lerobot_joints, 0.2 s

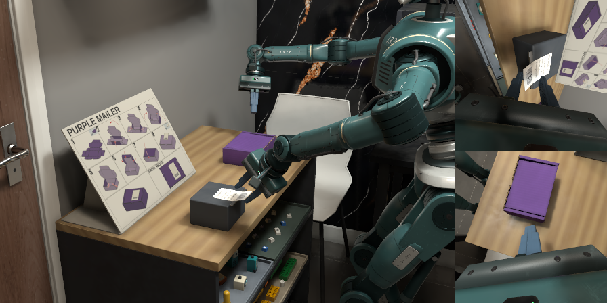R joints 72 31 -67 44 -78 90 -105, 584 -232 905, -13 52 -85, 92 39 9, 0. L joints 80 89 -111 119 -121 23 -68, 429 353 875, 60 -27 -75, 69 -30 66, 34. Torso joints 405. Base. Camera 50 1547 1489, 31 -87 -37, -94 -33 -1
{"right_j1.pos": 71.7, "right_j2.pos": 31.2, "right_j3.pos": -67.5, "right_j4.pos": 44.0, "right_j5.pos": -77.8, "right_j6.pos": 90.0, "right_j7.pos": -105.0, "right_grip.pos": 0, "left_j1.pos": 80.1, "left_j2.pos": 89.3, "left_j3.pos": -110.6, "left_j4.pos": 118.8, "left_j5.pos": -121.3, "left_j6.pos": 23.5, "left_j7.pos": -68.4, "left_grip.pos": 30, "t1.pos": 404.5, "forward.pos": 0.0, "left.pos": 0.0, "turn_left.pos": 0.0}

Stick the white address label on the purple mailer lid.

{"right_j1.pos": 71.7, "right_j2.pos": 31.3, "right_j3.pos": -67.5, "right_j4.pos": 44.1, "right_j5.pos": -77.8, "right_j6.pos": 90.0, "right_j7.pos": -104.9, "right_grip.pos": 0, "left_j1.pos": 80.1, "left_j2.pos": 89.4, "left_j3.pos": -110.5, "left_j4.pos": 118.9, "left_j5.pos": -121.2, "left_j6.pos": 23.5, "left_j7.pos": -68.5, "left_grip.pos": 30, "t1.pos": 404.5, "forward.pos": 0.0, "left.pos": 0.0, "turn_left.pos": 0.0}
